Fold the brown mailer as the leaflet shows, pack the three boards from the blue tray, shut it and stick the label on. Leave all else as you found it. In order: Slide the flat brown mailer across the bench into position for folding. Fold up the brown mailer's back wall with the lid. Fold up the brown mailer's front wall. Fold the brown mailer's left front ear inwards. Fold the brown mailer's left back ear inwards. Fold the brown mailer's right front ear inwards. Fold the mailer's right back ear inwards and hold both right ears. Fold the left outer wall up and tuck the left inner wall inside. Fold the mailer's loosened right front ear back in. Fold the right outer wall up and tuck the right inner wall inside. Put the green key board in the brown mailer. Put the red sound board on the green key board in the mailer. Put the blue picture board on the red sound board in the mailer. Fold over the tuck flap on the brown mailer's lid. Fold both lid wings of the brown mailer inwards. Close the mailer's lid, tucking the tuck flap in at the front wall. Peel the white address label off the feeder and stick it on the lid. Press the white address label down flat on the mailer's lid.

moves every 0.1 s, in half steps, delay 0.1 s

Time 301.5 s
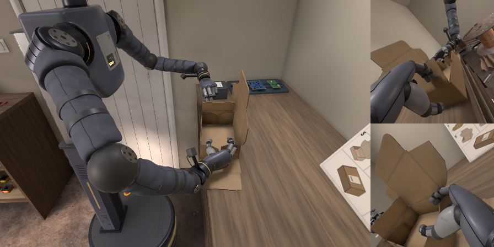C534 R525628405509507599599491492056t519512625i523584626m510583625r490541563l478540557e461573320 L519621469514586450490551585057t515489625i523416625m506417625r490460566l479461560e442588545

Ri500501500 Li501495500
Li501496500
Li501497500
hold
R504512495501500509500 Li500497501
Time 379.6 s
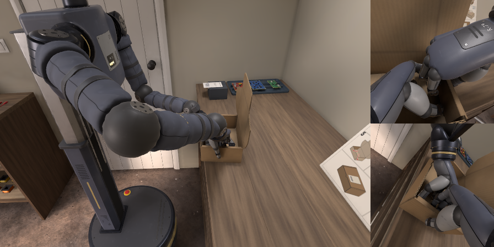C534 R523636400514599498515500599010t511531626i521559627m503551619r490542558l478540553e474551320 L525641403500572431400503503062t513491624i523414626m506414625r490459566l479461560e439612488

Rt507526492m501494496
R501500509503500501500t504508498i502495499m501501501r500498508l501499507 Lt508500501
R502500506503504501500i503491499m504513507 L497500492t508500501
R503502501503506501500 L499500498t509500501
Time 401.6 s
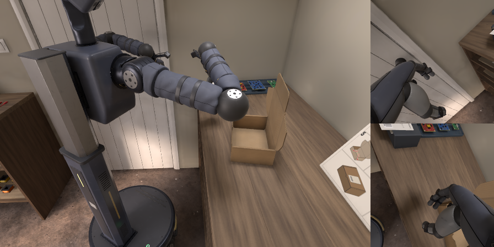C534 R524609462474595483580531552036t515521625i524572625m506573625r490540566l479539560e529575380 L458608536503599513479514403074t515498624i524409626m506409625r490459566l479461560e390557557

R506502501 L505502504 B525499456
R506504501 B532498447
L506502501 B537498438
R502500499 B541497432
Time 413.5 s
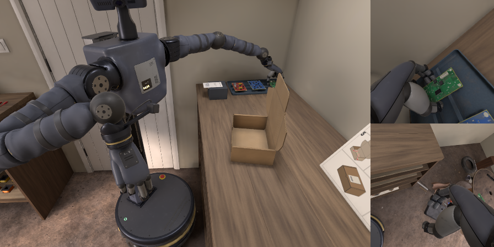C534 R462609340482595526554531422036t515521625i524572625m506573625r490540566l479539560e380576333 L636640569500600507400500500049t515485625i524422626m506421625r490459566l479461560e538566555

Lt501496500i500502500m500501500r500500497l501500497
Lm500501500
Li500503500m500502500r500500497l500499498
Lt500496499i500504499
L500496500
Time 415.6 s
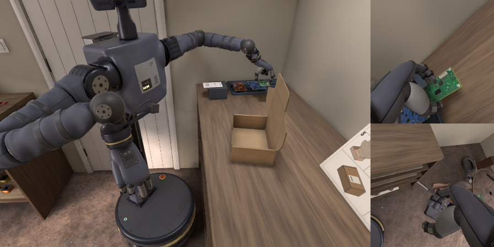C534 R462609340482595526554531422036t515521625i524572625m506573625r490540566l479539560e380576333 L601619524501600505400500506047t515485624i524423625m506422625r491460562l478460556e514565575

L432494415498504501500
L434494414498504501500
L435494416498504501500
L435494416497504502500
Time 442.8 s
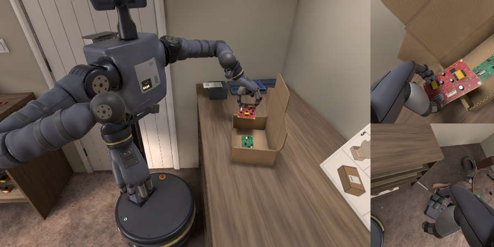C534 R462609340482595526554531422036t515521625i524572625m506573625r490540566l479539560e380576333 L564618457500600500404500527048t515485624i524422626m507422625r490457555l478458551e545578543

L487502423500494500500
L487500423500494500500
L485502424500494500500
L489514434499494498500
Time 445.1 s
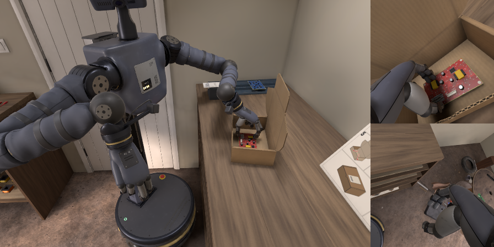C534 R462609340482595526554531422036t515521625i524572625m506573625r490540566l479539560e380576333 L559640431500600500402500520054t515488625i524419626m507419625r490457555l478458551e550594516

Lt500503500m500496500l500501503
Lr500502507l501502506
Lr500500504l500500503
Lr500500502l500500503
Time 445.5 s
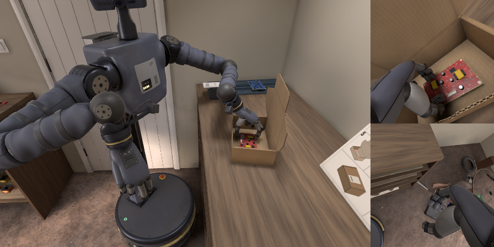C534 R462609340482595526554531422036t515521625i524572625m506573625r490540566l479539560e380576333 L559640431500600500402500520062t515492625i524415626m507415625r490459561l478460555e550594516

Lr500500502l500500502
hold
Lr500500502
Lr500500502l500500501
L500494500t500504500i500495500m500495500
L498456501t500513500i500487500m500487500
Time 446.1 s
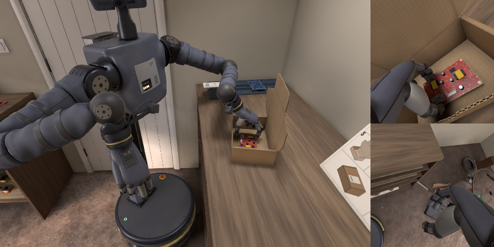C534 R462609340482595526554531422036t515521625i524572625m506573625r490540566l479539560e380576333 L559640431500600500402500520062t515492625i524415626m507414625r490459565l478460558e550594516

L498414501t500519499i500483500m500480500r500501501l501501501e515462493
L498398508t500516498e517452497
L501406523500498500500i499494499e513456513
L506436555503496501500i500496499
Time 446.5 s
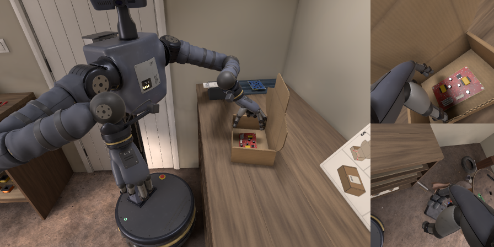C534 R462609340482595526554531422036t515521625i524572625m506573625r490540566l479539560e380576333 L559623432500600500402500520096t515511623i524397625m507395626r490460566l479461560e553585516

L514468586503496501500i500497499
L517488603503496501500
L515496606501496502500
L516498604500496500500
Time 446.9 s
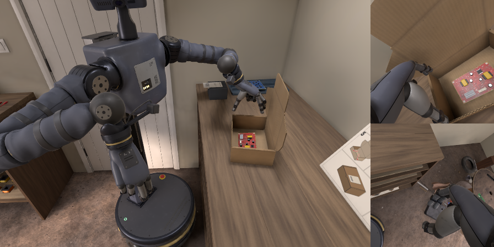C534 R463609340482595526554531422036t515521625i524572625m506573625r490540566l479539560e380576333 L562616451500600501401500517096t515512623i524394624m507394625r490460566l479461560e548580537

L517498603502494499500
L518498604503494501500
L522498607503496501500
L529502609503496501500
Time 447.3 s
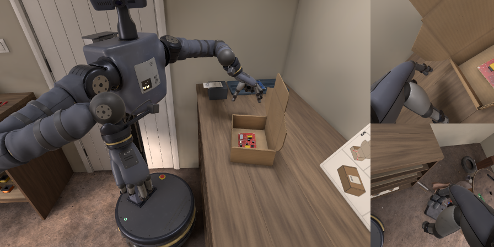C534 R462609340482595526554531422036t515521625i524572625m506573625r490540566l479539560e380576333 L566616474500600502401500513096t515512623i524394624m507394625r490460566l479461560e534571560

L535504612502496499500
L544506612502494499500
L548506609
L550508610501496502500e432458538
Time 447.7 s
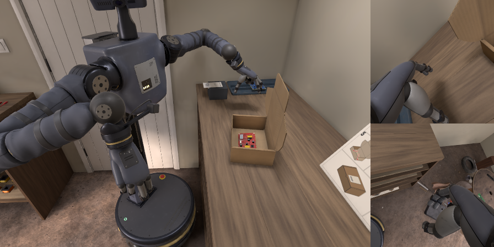C534 R462609340482595526554531422036t515521625i524572625m506573625r490540566l479539560e380576333 L573616495500600504400500510096t515512623i524394624m507394625r490460566l479461560e520562572

L553510611502494499500
L553510611502494499500
L550510610503496501500
L552508609502496499500
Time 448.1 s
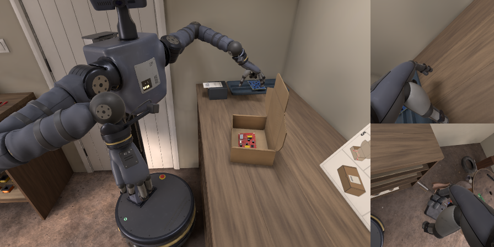C534 R462609340482595526554531422036t515521625i524572625m506573625r490540566l479539560e380576333 L586619522499600505400499506096t515512623i524394624m507394625r490460566l479461560e506552579

L553508611502494499500
L552510612502494499500
L550510610502496499500
L552510609502496499500e511514498
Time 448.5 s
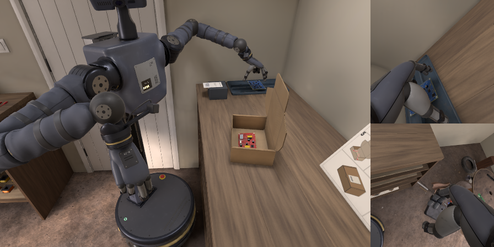C534 R462609340482595526554531422036t515521625i524572625m506573625r490540566l479539560e380576333 L597621547499600506400499503096t515512623i524394624m507394625r490460566l479461560e504551579

L551512603503496498500
L540526581503496498500
L524538553
L512526526
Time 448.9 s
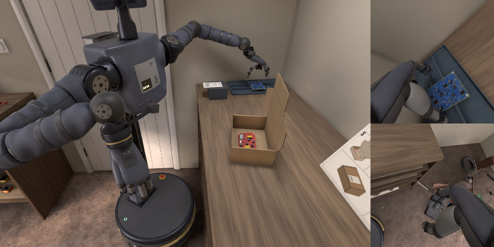C534 R462609340482595526554531422036t515521625i524572625m506573625r490540566l479539560e380576333 L607625567500600507400500500096t515512623i524394624m507394625r490460566l479461560e508554578

hold
hold
hold
hold
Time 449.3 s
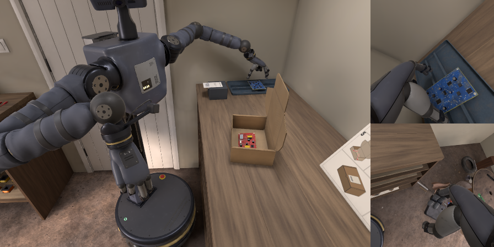C534 R462609340482595526554531422036t515521625i524572625m506573625r490540566l479539560e380576333 L608628569500600507400500500096t515512623i524394624m507394625r490460566l479461560e508555578

hold
hold
L500500500
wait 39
L500524500t500498501i500502501m500502500
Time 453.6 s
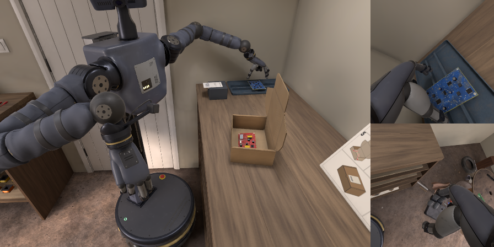C534 R462609340482595526554531422036t515521625i524572625m506573625r490540566l479539560e380576333 L608628569500600507400500500096t515512623i524394624m507394625r490460566l479461560e508555578

L501548502
L501550502
L500536500
L498528501
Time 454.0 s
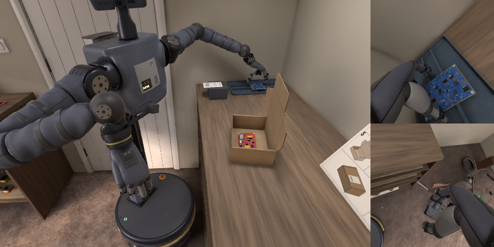C534 R463609340482595526554531422036t515521625i524572625m506573625r490540566l479539560e380576333 L608636569500600507400500500096t515511624i524396625m507395625r490460566l479461560e511557577

L498524501
L500516500
hold
L500500500
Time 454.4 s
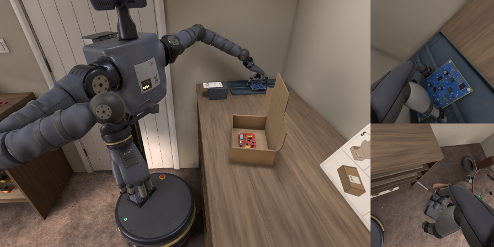C534 R462609340482595526554531422036t515521625i524572625m506573625r490540566l479539560e380576333 L608641569500600507400500500096t515510624i524397625m507395625r490460566l479461560e512558576

hold
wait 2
Lt500491501i500508500m500508500
Lt500488501i500511500m500512500
Lt500495501i500503500m499500500
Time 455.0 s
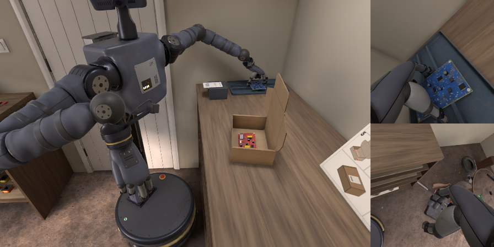C534 R462609340482595526554531422036t515521625i524572625m506573625r490540566l479539560e380576333 L608641569500600507400500500091t515507624i524402626m507400625r490460566l479461560e512557576

Lt500496501m500499500r500499498l500500498
Li500498501r500500497
Lt500497500r500500497l501500497
Lr500500497
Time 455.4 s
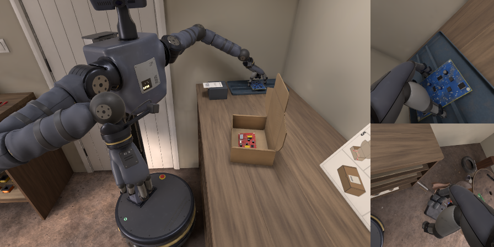C534 R462609340482595526554531422036t515521625i524572625m506573625r490540566l479539560e380576333 L608640569500600507400500500085t515501626i524401626m506401625r490460565l479461558e512557576

Lm500501500r500500497l500499498
Lt500498500i500501500l500499498
Lr500499498
Li500502500m500501500
L500494500m500502500
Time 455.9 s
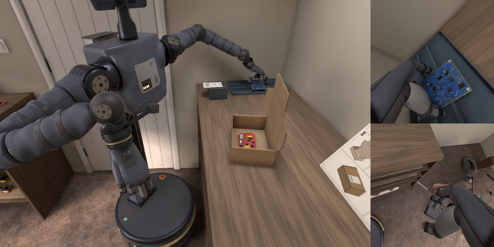C534 R462609340482595526554531422036t515521625i524572625m506573625r490540566l479539560e380576333 L608641569500600507400500500083t515500625i524402626m507402625r490459560l479460555e512557576

L499486498t500498500
L499470498
L500456500t500497500
L498444497i500502500
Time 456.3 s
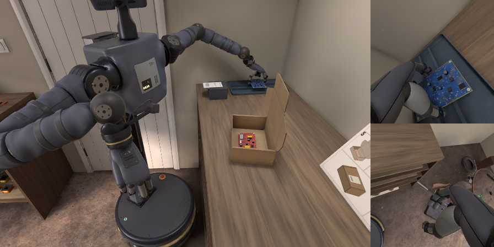C534 R462609340482595526554531422036t515521625i524572625m506573625r490540566l479539560e380576333 L608635569500600507400500500083t515500625i524402626m506402625r490459560l479460555e510556577

L494436487m500502500
L486442471t500497500
L473460446500502500500t500496500i500502500
L467478429m500502500
